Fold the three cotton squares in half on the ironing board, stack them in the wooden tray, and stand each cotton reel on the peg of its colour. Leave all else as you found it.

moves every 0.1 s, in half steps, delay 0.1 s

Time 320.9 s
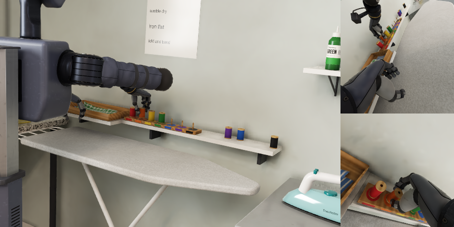C511 R470597738517597516566476572024t517527624i524566625m507567625r490543556l478542551e492547646 L389608727509600502401509487045t515483624i521423625m504424626r487422622l472421609e286568699

Rt500511498i499495499
hold
hold
Rt500505499i500498500m500497500
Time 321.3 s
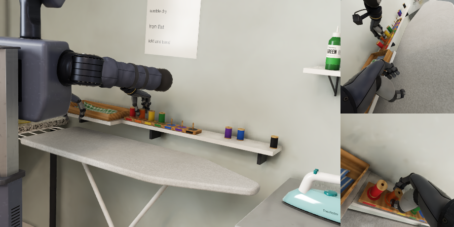C511 R470598738517597516566476571024t517527625i524566625m507567625r490543556l478542551e492547646 L389608727509600502401509487045t515483624i521423625m504424626r487422622l472421609e286568699

Rt500500499i501500500m500500501
Rt500499500i500502500m500501500
Rt500498500i500503500m500503499
Rt500497500i500504500m500504499
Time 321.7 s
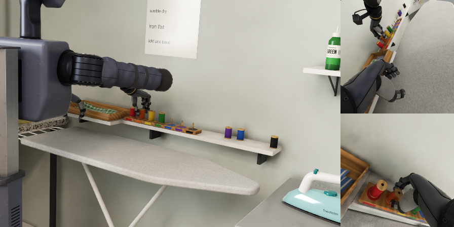C511 R470598738517597516566476571027t516525624i524567625m507568626r490543556l478542551e492547646 L389608727509600502401509487045t515483624i521423625m504424626r487422622l472421609e286568699

Rt500493500i500507500m500508500r500499502l500499501
Rt499493500i500506500r500498504l501497503
Rr500499503l500499504
Rt499498500i500502500r500499506l500499503
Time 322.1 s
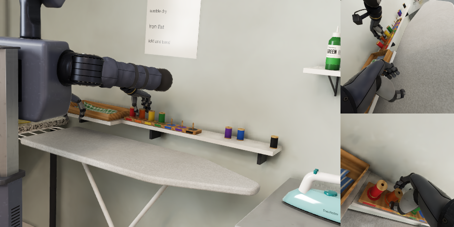C511 R470598738517597516566476571042t516518625i524575625m507576625r490541559l478540553e492547646 L389608727509600502401509487045t515483624i521423625m504424626r487422622l472421609e286568699

Rl501499505
Rr500499505
Rr500500502l501500504
Rr500500502l500500502
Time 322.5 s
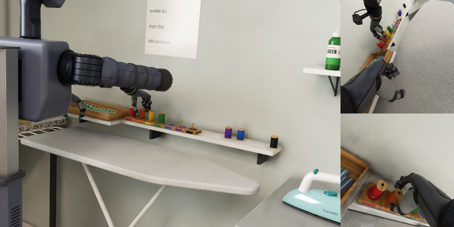C511 R470598738517597516566476571044t515517625i524576625m507576626r490540564l479539558e492547646 L389608727509600502401509487045t515483624i521423625m504424626r487422622l472421609e286568699

Rr500500501
hold
R500494500
R498482499
R498470499
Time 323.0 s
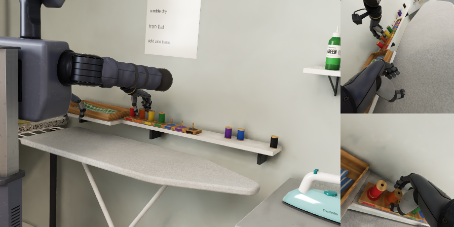C511 R470597738517597516566476571044t515517625i524576625m507576626r490540566l479539560e492547646 L389608727509600502401509487045t515483624i521423625m504424626r487422622l472421609e286568699

R501464498
R503462499
R504462498
R504466493
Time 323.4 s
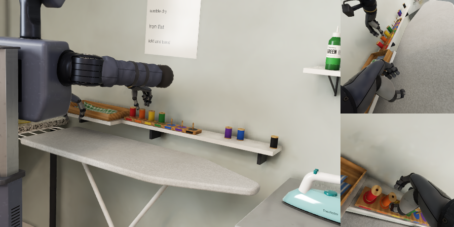C511 R470589738517597516566476571044t515517625i524576625m507576626r490540566l479539560e493544646 L389608727509600502401509487045t515483624i521423625m504424626r487422622l472421609e286568699

R509472489
R508482491
R505492496
hold
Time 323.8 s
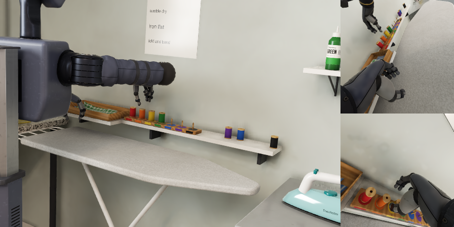C511 R471584736517597516566476571044t515517625i524576625m507576626r490540566l479539560e494541644 L389608727509600502401509488045t515483624i521423625m504424626r487422622l472421609e286568699

R500500500
hold
R508500495
R520500487500502500500
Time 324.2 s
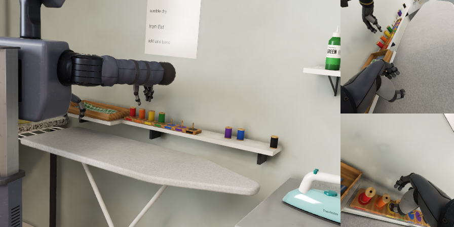C511 R472584736517597516566476571044t515517625i524576625m507576626r490540566l479539560e495540644 L389608727509600502401509487045t515483624i521423625m504424626r487422622l472421609e286568699

R533500479501504498500
R542500475501504498500
R546500473500504500500
R549500472500506500500
